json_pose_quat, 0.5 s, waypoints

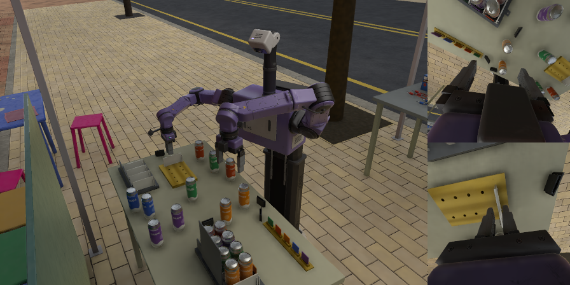R 351 -440 104, 1 0 -100, -35 -94 0, 20. L 502 140 331, 0 0 -100, 0 -100 0, 94. Base. Camera 1323 878 1057, -62 -62 -49, -68 73 -6
{"right": {"position": [0.351, -0.440, 0.104], "rotation": [0.001, 0.984, -0.176, 0.004], "gripper": 0.020}, "left": {"position": [0.502, 0.140, 0.331], "rotation": [0.000, 1.000, 0.000, 0.000], "gripper": 0.094}, "base": [0.000, 0.000, 0.000]}

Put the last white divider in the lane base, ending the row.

{"right": {"position": [0.349, -0.440, 0.040], "rotation": [0.000, 0.984, -0.176, 0.000]}, "left": {"position": [0.503, 0.139, 0.331]}}
